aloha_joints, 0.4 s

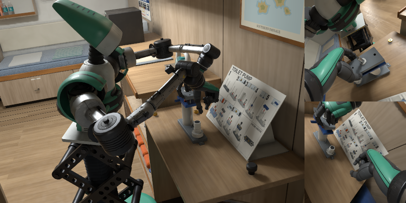R joints 95 60 -69 113 94 -71 3, 490 -142 1043, 0 -1 -100, 65 76 -1, 10, tips 15 29 124, 15 65 125, 7 43 74, -10 40 66, -22 39 59. L joints 102 33 -86 83 129 -109 -101, 435 107 997, -3 3 -100, 94 33 -2, 50, tips 16 -14 124, 24 -79 125, 6 -79 125, -10 -43 56, -22 -41 51. Torso joints 222. Base. Camera 434 -1132 1550, -13 90 -42, 99 9 -10
[1.778, 0.573, -1.503, 1.452, 2.252, -1.897, -1.769, 0.52, 0.016, -0.014, 0.124, 0.024, -0.079, 0.125, 0.006, -0.079, 0.125, -0.010, -0.043, 0.056, -0.022, -0.041, 0.051, 1.664, 1.055, -1.207, 1.968, 1.632, -1.231, 0.054, 0.11, 0.015, 0.029, 0.124, 0.015, 0.065, 0.125, 0.007, 0.043, 0.074, -0.010, 0.040, 0.066, -0.022, 0.039, 0.059, 0.222, 0.000, 0.000, 0.000]

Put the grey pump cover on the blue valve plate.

[1.777, 0.575, -1.533, 1.454, 2.249, -1.874, -1.788, 0.37, 0.018, -0.044, 0.117, 0.023, -0.063, 0.122, 0.006, -0.065, 0.121, -0.010, -0.043, 0.055, -0.021, -0.041, 0.051, 1.664, 1.055, -1.207, 1.968, 1.632, -1.231, 0.054, 0.10, 0.015, 0.029, 0.124, 0.015, 0.065, 0.125, 0.006, 0.044, 0.074, -0.010, 0.040, 0.066, -0.022, 0.039, 0.059, 0.222, 0.000, 0.000, 0.000]
